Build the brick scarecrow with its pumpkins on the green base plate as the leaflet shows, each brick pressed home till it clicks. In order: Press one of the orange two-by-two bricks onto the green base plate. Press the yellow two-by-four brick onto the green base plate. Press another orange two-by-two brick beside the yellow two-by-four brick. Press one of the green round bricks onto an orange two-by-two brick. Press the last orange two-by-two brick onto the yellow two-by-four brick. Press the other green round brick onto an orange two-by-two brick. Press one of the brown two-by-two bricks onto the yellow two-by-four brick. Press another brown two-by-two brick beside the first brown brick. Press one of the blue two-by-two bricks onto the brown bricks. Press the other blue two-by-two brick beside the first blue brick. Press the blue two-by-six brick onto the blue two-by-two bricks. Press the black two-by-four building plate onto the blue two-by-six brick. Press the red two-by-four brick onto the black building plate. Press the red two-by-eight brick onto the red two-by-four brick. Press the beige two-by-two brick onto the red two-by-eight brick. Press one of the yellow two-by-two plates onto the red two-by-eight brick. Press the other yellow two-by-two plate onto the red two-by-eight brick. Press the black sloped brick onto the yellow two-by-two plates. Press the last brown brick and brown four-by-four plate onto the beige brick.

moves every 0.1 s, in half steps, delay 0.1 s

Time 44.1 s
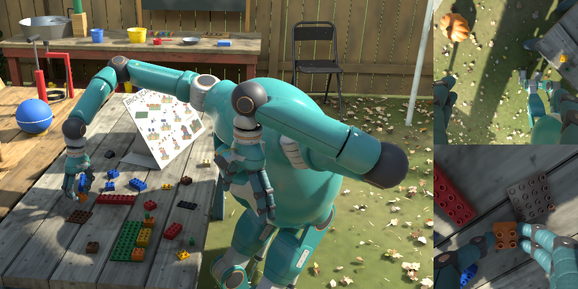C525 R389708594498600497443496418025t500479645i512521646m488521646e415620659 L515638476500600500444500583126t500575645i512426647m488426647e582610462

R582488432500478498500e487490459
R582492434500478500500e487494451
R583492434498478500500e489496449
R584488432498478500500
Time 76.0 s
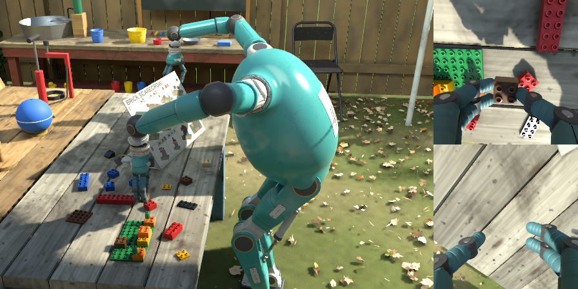C525 R450684821500600500424500435054t500464646i512535647m488535646e524614820 L439700581501600497510503599025t500521645i512479646m488479646e500609555

L461506401500498500500
L467520415
L474534432
L485540459
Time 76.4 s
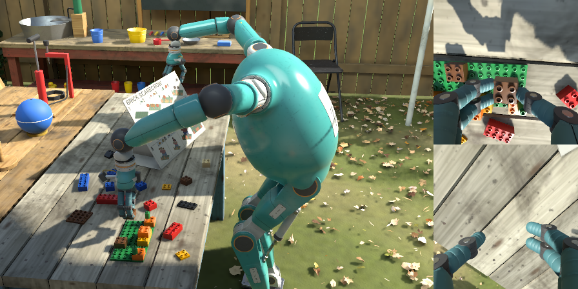C525 R450684821500600500424500435054t500464646i512535647m488535646e524614820 L432703561501600497508503600025t500521645i512479646m488479646e498611555

L495536485
L498522498
hold
hold
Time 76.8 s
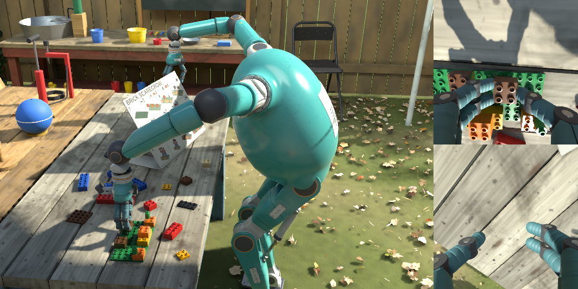C525 R450684821500600500424500435054t500464646i512535647m488535646e524614820 L430709557501600497508503600025t500521645i512479646m488479646e495614555

hold
L498500498500498500500
L497504495500496500500
L496508497
L498508498
